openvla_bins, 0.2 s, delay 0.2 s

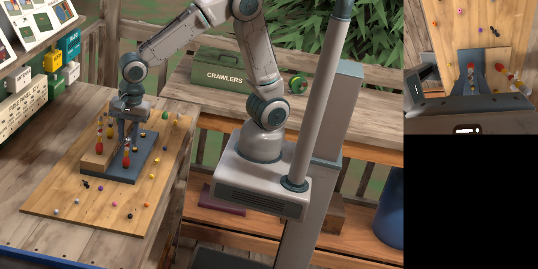R -218 11 1437, -13 87 48, -98 -19 7, 29. Base. Camera 865, 14 -87 -48

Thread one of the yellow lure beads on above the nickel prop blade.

134 108 116 130 117 122 67 128 128 128
